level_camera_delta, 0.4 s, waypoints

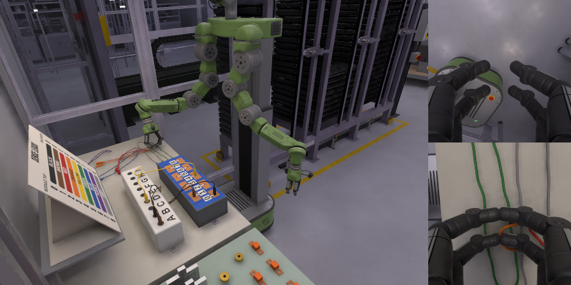R -398 750 1321, 18 94 -29, -84 0 -54, 0, tips 18 -5 132, 18 5 132, -18 6 133, -18 -6 133. L 373 917 1066, 1 100 -1, -49 0 -87, 24, tips 18 20 146, 18 -20 147, -18 -20 147, -18 20 147. Base. Camera 1586, -3 49 87, 100 6 0

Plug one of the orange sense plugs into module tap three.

R492351494496502513501t500507495i500488492m500487492r500513492 L500500500500500500499i500500500m500500500r500500500 B500500500
